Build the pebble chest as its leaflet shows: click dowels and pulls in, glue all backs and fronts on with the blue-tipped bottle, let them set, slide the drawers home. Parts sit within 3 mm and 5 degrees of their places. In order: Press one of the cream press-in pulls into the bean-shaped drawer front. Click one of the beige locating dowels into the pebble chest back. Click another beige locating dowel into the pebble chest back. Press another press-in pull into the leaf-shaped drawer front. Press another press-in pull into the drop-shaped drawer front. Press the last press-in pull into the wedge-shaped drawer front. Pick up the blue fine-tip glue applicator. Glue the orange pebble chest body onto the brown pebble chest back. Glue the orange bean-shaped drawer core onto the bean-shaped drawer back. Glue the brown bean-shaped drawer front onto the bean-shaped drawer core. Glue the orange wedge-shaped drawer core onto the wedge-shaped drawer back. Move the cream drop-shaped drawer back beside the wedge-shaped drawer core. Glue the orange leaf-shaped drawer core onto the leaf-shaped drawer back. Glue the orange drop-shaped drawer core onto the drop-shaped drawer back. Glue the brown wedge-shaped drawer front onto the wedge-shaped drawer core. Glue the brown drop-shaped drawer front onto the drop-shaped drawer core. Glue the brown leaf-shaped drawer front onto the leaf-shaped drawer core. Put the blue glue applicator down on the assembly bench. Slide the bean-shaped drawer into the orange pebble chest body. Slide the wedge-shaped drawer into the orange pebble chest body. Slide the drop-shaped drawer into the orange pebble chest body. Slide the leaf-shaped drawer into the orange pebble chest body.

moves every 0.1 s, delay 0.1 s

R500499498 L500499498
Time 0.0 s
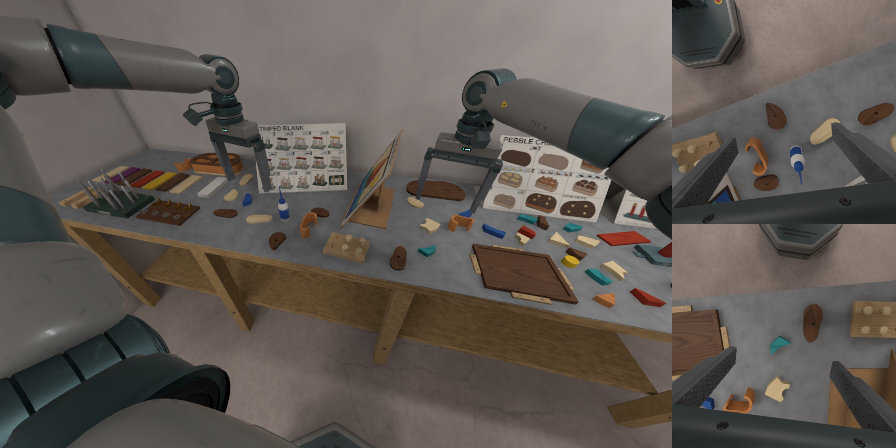C542 R571594374500600500411500545128e604537296 L433590395500600500411500545128e378509330 E526541

E492499
E472498
R501499498 E443496
E410494
E380492
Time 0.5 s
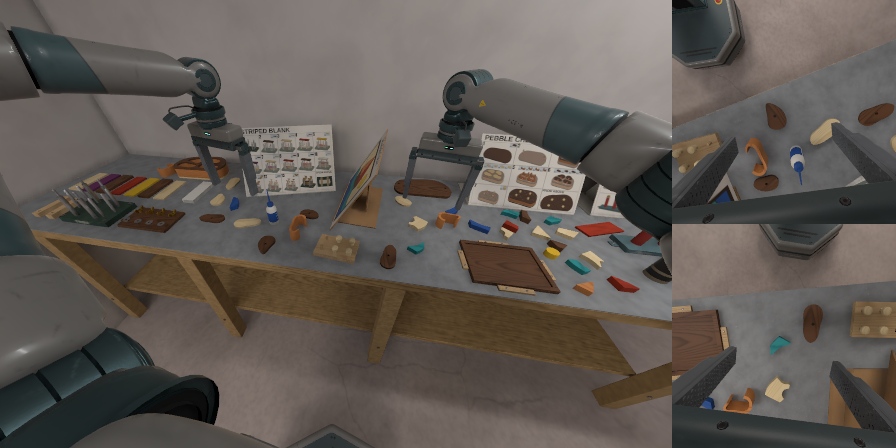C541 R558594380500600500407500537128e598537305 L419590389500600500407500537128e370509319 E521541

E357491
L501498499 E342490
E337490
E341490
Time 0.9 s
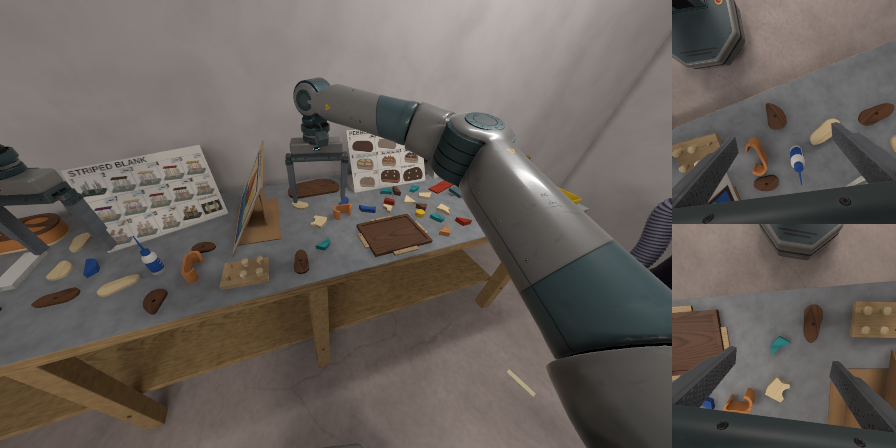C539 R471594391500600500401500484128e544538347 L347591326500600500401500484128e342510242 E490539

E355491
E378492
E409494
E444496
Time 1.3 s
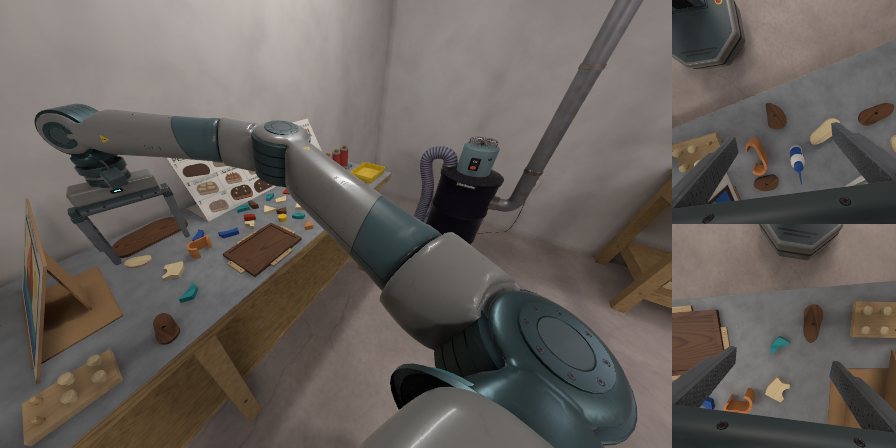C537 R380595345500600500430500429128e465539354 L318591220500600500430500429128e364511149 E454536

hold
hold
hold
hold
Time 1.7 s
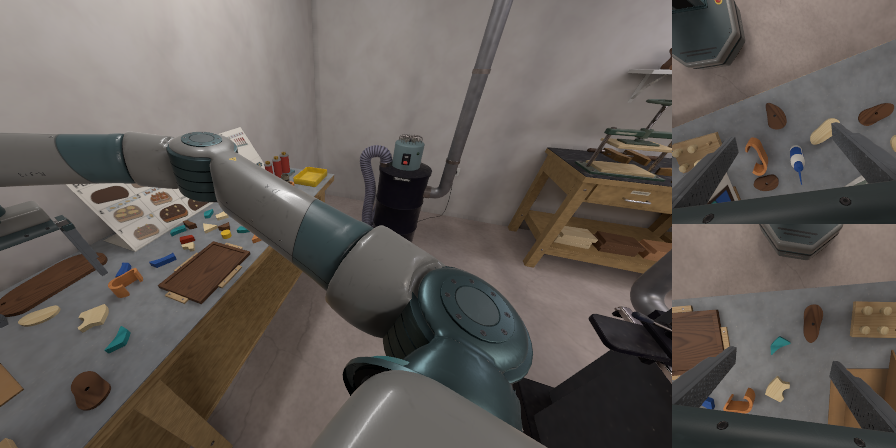C536 R360596321500600500444500417128e442539345 L323592187500600500445500417128e382511125 E443536

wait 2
E501500
E515504
E541512
E576521
E608530
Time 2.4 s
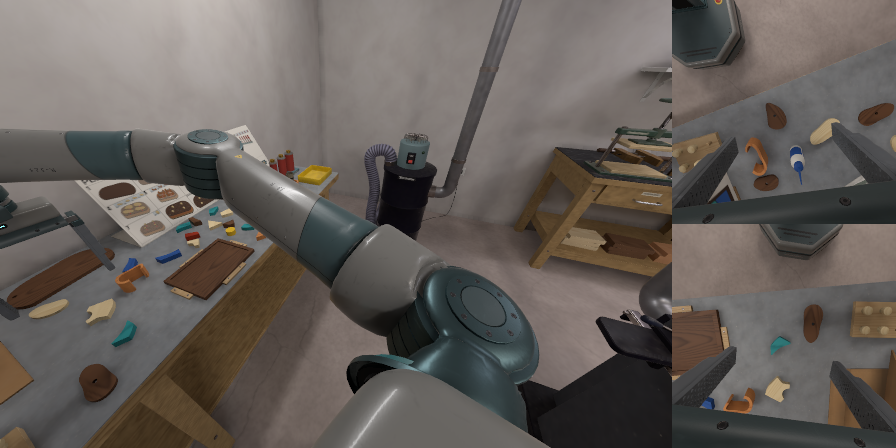C537 R365595328500600500441500420128e447539348 L322591195500600500441500419128e377511131 E446536

E632537
E642540
E638539
E619534
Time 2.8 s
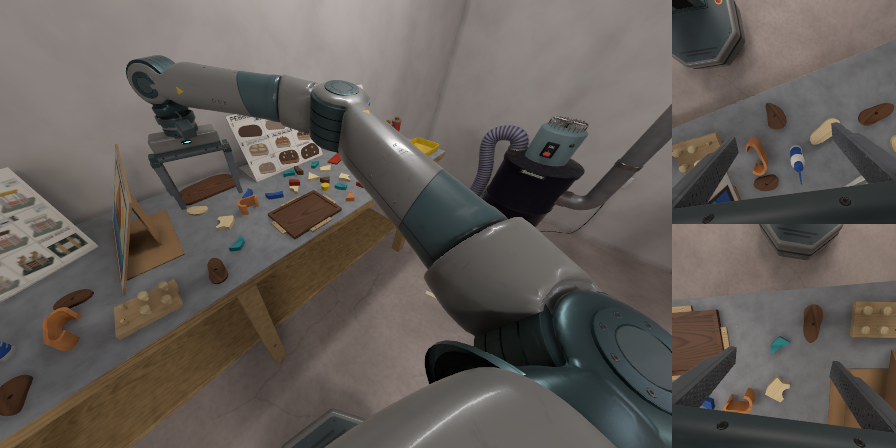C545 R426592378500600500410500457128e509536357 L326589282500600500410500457128e344508199 E474544

E588525
E552515
hold
hold
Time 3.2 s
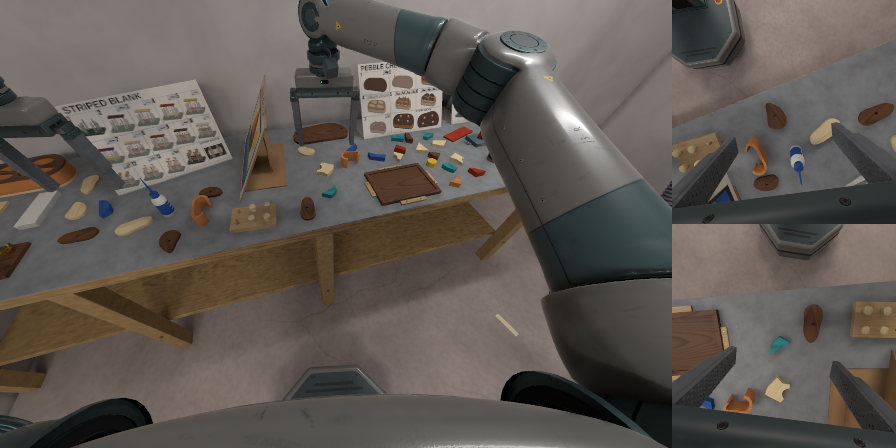C552 R494590394500600500400500498128e560534341 L363586348500600500400500498128e345505265 E498551

hold
hold
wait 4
L500498499501501500500
L499498499502502500500
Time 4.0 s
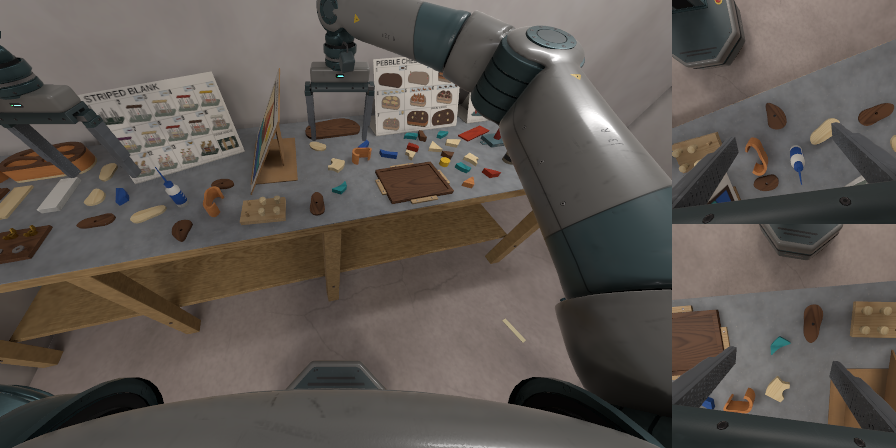C553 R499590395500600500400500501128e564534339 L366586352500600500400500501128e346505270 E500552

L497497500503503501500
L496497500504504501500e499500496
L494496501505505501500e499499495
L493496502506506501500e498499492
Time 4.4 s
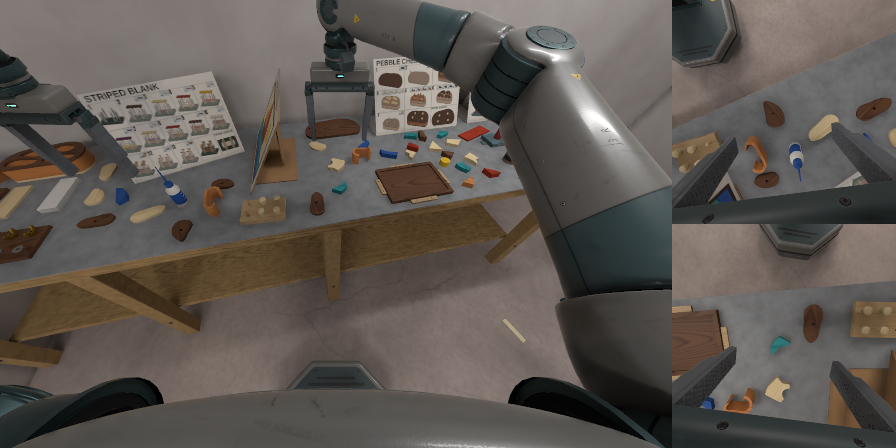C553 R499590395500600500400500501128e564533339 L365585353500600504400499505128e345505268 E500552

L492495503507507501500e496501490
L491495503508509502500e495502489
L490494503509510502500e494503487
L490494504510511503500e494504485
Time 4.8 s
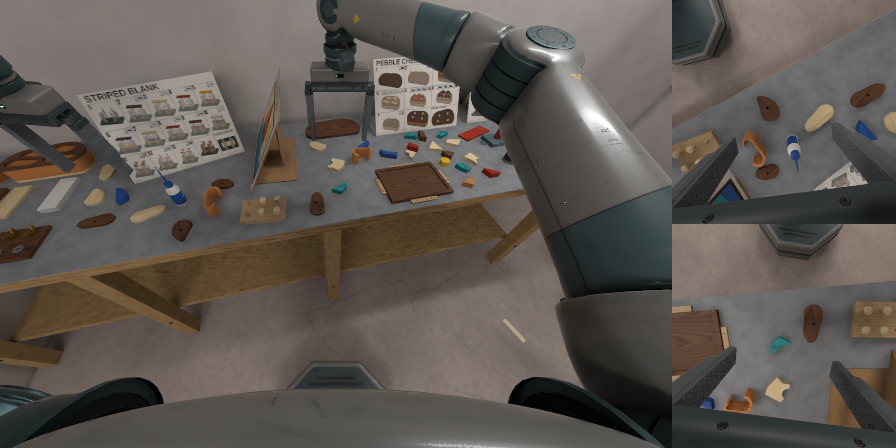C553 R499590395500600500400500501128e564534339 L362584354499599512401497514128e343506263 E500552

L490493505511512503500e493506484
L490493506512514504500e493506483
L490492506512515504500e492507481
L491491507513516505500e492509481
